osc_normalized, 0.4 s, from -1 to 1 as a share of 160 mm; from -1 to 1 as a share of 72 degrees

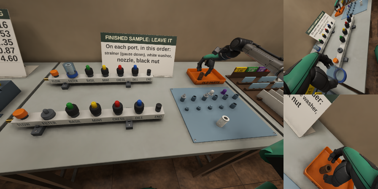R 579 -591 59, 0 0 -100, 100 -3 0, 42, tips 15 18 125, 24 75 125, 6 75 125, -10 41 65, -21 39 59. L 432 380 196, 0 -1 -100, -54 84 -1, 41, tips 15 -19 124, 24 -75 125, 7 -74 125, -10 -43 56, -22 -42 51. Base. Head -19 36. Camera 149 -29 408, 67 -26 -69, -32 -95 5

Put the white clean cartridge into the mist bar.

[-0.179, 0.083, 0.190, 0.004, -0.003, 0.043, 0.11, 0.000, 0.000, 0.000, 0.000, 0.000, 0.000, 0.000, 0.000, 0.000, 0.000, -0.006, 0.003, 0.000, 0.000, 0.000, 0.000, 0.000, 0.000, 0.000, 0.000, 0.000, 0.47, 0.000, 0.000, 0.000, 0.000, 0.000, 0.000, 0.000, 0.000, 0.000, 0.000, 0.000, 0.000, 0.000, 0.000, 0.000, 0.000, 0.000, 0.000, 0.000, 0.000]
